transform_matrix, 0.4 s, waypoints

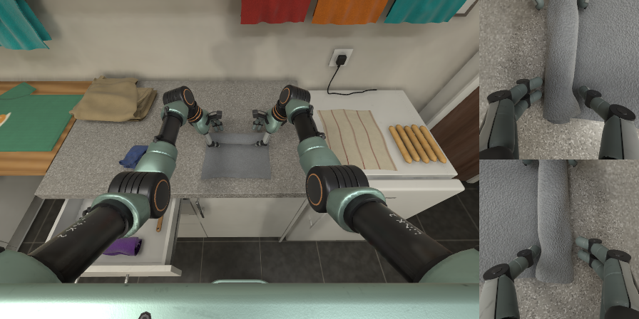R 672 -70 182, 15 41 -90, 99 0 17, 57, tips 0 -39 146, 12 34 147, -12 37 147. L 666 85 183, 16 -41 -90, -98 0 -17, 57, tips 0 39 145, 12 -34 147, -12 -35 147. Base. Head 0 56. Camera 127 0 829, 55 0 -83, 0 -100 0
right matrix: -0.070 0.986 0.154 0.672 0.914 0.002 0.405 -0.070 0.399 0.169 -0.901 0.182; gripper: 0.057; thumb: 0.000 -0.039 0.146; index: 0.012 0.034 0.147; middle: -0.012 0.037 0.147
left matrix: -0.070 -0.985 0.158 0.666 -0.912 -0.001 -0.410 0.085 0.404 -0.173 -0.898 0.183; gripper: 0.057; thumb: 0.000 0.039 0.145; index: 0.012 -0.034 0.147; middle: -0.012 -0.035 0.147
base: 0.000 0.000 0.000
head: 0.000 0.980

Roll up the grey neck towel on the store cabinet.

right matrix: -0.036 0.996 0.078 0.658 0.915 0.001 0.405 -0.069 0.403 0.085 -0.911 0.183; gripper: 0.066; thumb: 0.000 -0.042 0.146; index: 0.012 0.041 0.146; middle: -0.012 0.041 0.146
left matrix: -0.033 -0.996 0.079 0.653 -0.912 -0.002 -0.409 0.084 0.408 -0.086 -0.909 0.184; gripper: 0.066; thumb: 0.000 0.042 0.146; index: 0.012 -0.042 0.146; middle: -0.012 -0.041 0.146
